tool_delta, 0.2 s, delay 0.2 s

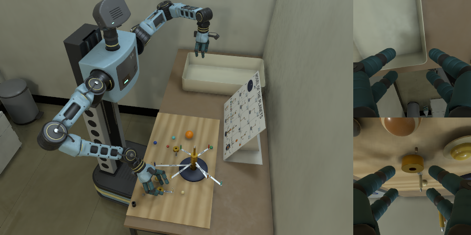R -73 1132 678, 62 74 -26, 38 0 92, 43, tips 19 -30 131, 19 30 131, -19 29 131, -19 -29 131. L 140 903 1416, 0 100 0, -34 0 -94, 43, tips 19 30 131, 19 -29 131, -19 -29 131, -19 29 131. Base. Camera 1175, 0 71 70, 100 0 0

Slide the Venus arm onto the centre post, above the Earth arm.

R502500511500500500499t500500500i500500500m500500500r500500500 L500500500500500500501t500500500i500500501m500500501r500500501 B500500500
